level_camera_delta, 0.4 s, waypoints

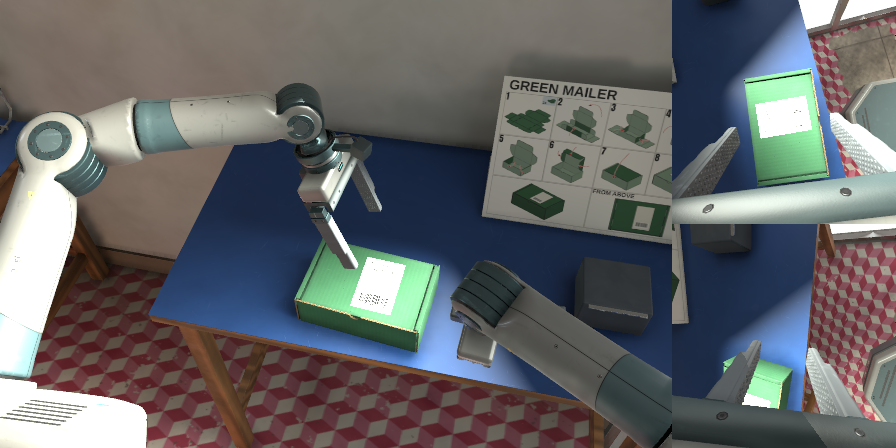R 176 895 518, 13 93 35, -32 37 -87, 60. L -8 851 695, 32 94 -12, -34 0 -94, 120. Base. Camera 1080, -5 76 64, 100 6 0

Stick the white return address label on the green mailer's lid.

R500500499 L495477510499501501508 B499500500
